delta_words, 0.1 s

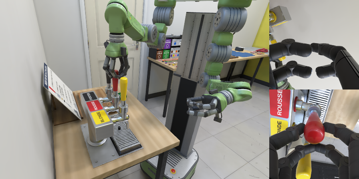R -67 252 633, 0 100 1, 74 -1 67, 23, tips 18 -19 145, 18 20 145, -18 6 140, -18 -4 140. L 217 312 459, -91 16 -39, 32 -35 -88, 0, tips 0 0 146, 18 -11 108, -18 -11 108, -18 11 108. Base. Camera 605, 2 45 89, 100 -4 0

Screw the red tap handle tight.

R left 3 up 1 near 3 cw 16 close 15t501531483i499456472m500473481r500526482 L right 0 tipaway 0t500499500i500499501m500499500r500500501 B500500500
